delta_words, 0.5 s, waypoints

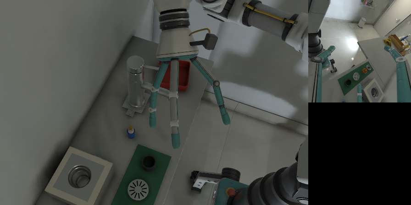R 86 548 260, 14 63 -76, -97 -9 -25, 175, tips 0 -96 200, 83 48 200, -83 48 200. Base. Camera 840, 3 86 50, 100 -4 0

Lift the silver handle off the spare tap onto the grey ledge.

R left 44 away 75 tipaway 15 cw 10 tipleft 11 close 34t500522500i481490500m519490500
